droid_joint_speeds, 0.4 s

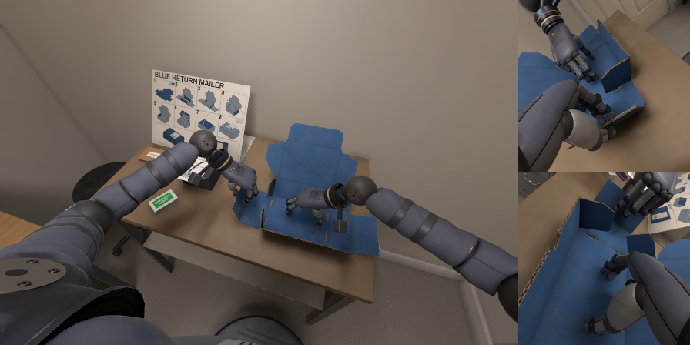R joints 55 31 -76 94 75 -52 -27, 483 -16 16, 1 0 -100, 17 99 0, 74, tips 16 0 124, 24 91 125, 7 87 124, -10 41 65, -21 40 58. L joints 33 43 -37 98 85 -78 -57, 472 181 55, 1 -3 -100, -2 100 -3, 6, tips 15 -31 124, 24 -52 125, 6 -53 124, -10 -40 66, -21 -39 60. Torso joints 725. Base. Head 17 49. Camera 120 24 614, 63 19 -75, 30 -96 0

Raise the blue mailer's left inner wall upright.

[0.00, 0.00, 0.00, 0.00, 0.00, 0.00, 0.00, 0.26, 0.000, 0.000, 0.000, 0.000, 0.000, 0.000, 0.000, 0.000, 0.000, 0.000, 0.000, 0.000, 0.000, 0.000, 0.000, 0.21, -0.16, -0.25, 0.08, -0.40, -0.17, 0.37, 1.00, 0.006, -0.046, -0.019, -0.004, 0.022, -0.011, -0.002, 0.020, -0.010, 0.000, 0.000, -0.013, 0.001, -0.005, -0.012, 0.000, 0.000, 0.000, 0.002, 0.00, 0.00]
